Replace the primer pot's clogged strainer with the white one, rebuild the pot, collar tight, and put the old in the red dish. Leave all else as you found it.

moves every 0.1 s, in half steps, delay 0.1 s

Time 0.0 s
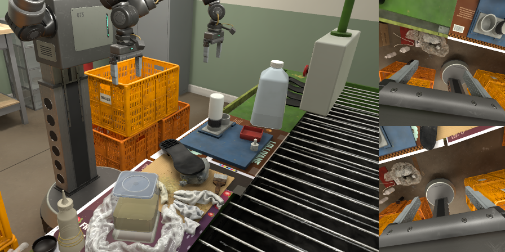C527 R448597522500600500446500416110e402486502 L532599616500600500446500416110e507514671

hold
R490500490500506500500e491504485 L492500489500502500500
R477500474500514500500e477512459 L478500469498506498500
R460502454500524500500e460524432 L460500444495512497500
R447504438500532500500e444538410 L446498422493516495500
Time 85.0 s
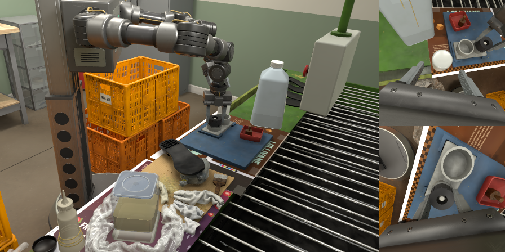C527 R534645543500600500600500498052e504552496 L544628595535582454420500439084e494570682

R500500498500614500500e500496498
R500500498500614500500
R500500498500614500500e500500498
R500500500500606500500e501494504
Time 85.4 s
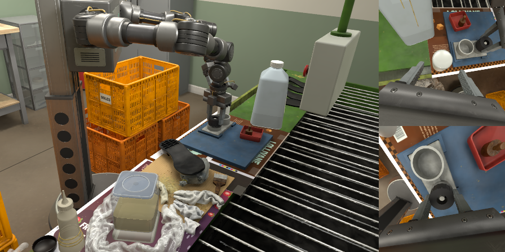C527 R534645543500600500566500425052e504552496 L544628595535582454421500439084e494570682

R500500500500566500500
R500500500500526500500
hold
hold
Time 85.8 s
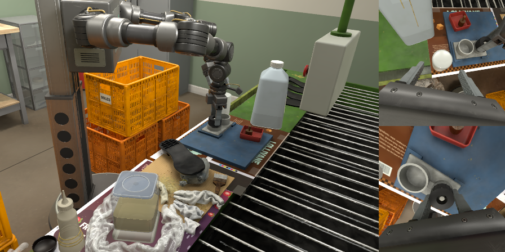C527 R534645543500600500521500402052e504552496 L544628595535582454420500439084e494570682

R500500500500500500512
hold
hold
hold
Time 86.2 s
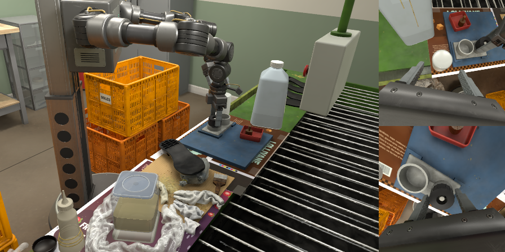C527 R534645543500600500521500402064e504552496 L544628595535582454420500439084e494570682

R498500500500492500500
R498498500500454500500
R500498500500412500500e501478504
R500496500500392500500
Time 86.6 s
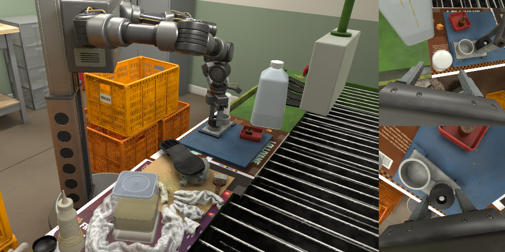C527 R534645543500600500542500409064e504551496 L544628595535582454420500439084e494570682

R500496500500388500500
R500496502500388500500
R498498500500388500500e501476508
R500498500500388500500
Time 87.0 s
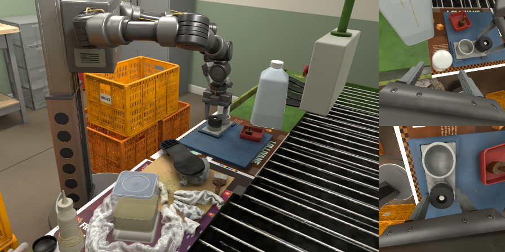C527 R534645543500600500595500469064e504547498 L544628595535582454420500439084e494570682

R500500500500388500500
R500500500500388498500e502480514
R500500500500388498500e501492506
R500498500500388500500
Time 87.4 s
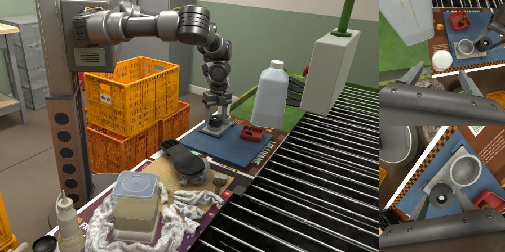C527 R534645543500600500588500548064e504542500 L544628595535582454420500439084e494570682

R498500498500386500500e500502500
R500498500500386500500
R500500498500388500500e500500502
R500500500500390500500e499504496
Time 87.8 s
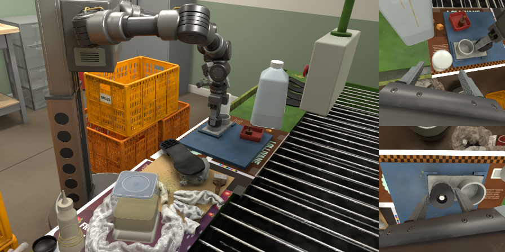C527 R534644543500600500524500597064e504541500 L544628595535582454420500439084e494570682

R500500500500388500500
R500500500500388500500e500502498
R500500500500386500500
R500500500500388500500e499504496
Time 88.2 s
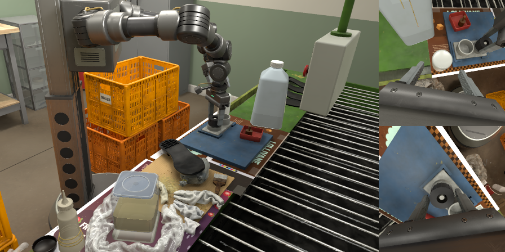C527 R534645543500600500445500583064e504541500 L544628595535582454420500439084e494570682

R500498500500388498500
R498500500500388500500e500502498
R500498500500394500500
R500500500500432500500e500502498
